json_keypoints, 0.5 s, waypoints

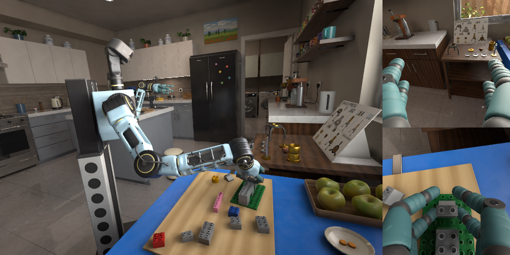R 567 -412 65, 50 46 -73, 68 -73 1, 16, tips 19 -16 131, 19 16 131, -19 21 133, -19 -20 132. L 375 424 423, 91 -38 -19, -40 -90 -13, 112, tips 19 66 131, 19 -66 131, -19 -66 131, -19 66 131. Base. Camera 180 -997 439, 23 95 -23, 97 -25 -6
{"right": {"points": [506.9, -467.2, 152.3, 555.0, -398.6, 64.5, 579.5, -424.7, 64.8], "thumb": [18.6, -16.1, 131.2], "index": [18.6, 15.9, 131.0], "middle": [-18.6, 21.2, 132.6], "ring": [-18.6, -19.5, 132.0]}, "left": {"points": [266.6, 468.8, 445.6, 348.9, 364.0, 414.2, 402.0, 483.2, 431.9], "thumb": [18.6, 66.1, 131.0], "index": [18.6, -66.2, 131.0], "middle": [-18.6, -66.2, 131.0], "ring": [-18.6, 66.2, 131.0]}, "base": [0.0, 0.0, 0.000]}

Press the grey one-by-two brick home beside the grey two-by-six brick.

{"right": {"points": [507.2, -468.7, 158.5, 554.6, -399.5, 70.7, 579.5, -426.0, 70.8], "thumb": [18.6, -16.3, 131.2], "index": [18.6, 16.3, 131.1], "middle": [-18.6, -19.5, 110.1], "ring": [-18.6, 19.7, 109.1]}, "left": {"points": [267.9, 467.0, 446.2, 350.2, 362.2, 414.6, 403.4, 481.3, 432.6]}}
